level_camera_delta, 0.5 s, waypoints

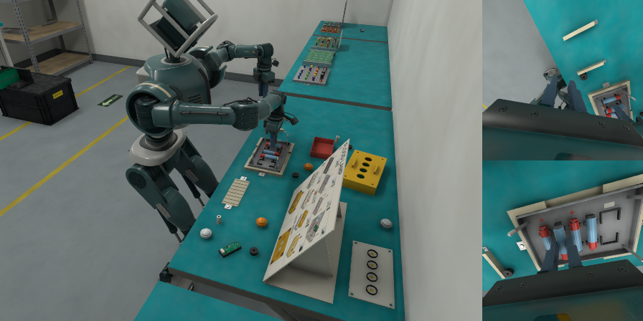R 150 778 1246, 0 100 0, -32 0 -95, 17. L 115 676 1520, 1 100 -1, 55 -1 -84, 22. Base. Camera 826, 1 57 82, 100 -2 0

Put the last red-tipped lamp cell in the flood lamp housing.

R500514501500499500483 L500500500
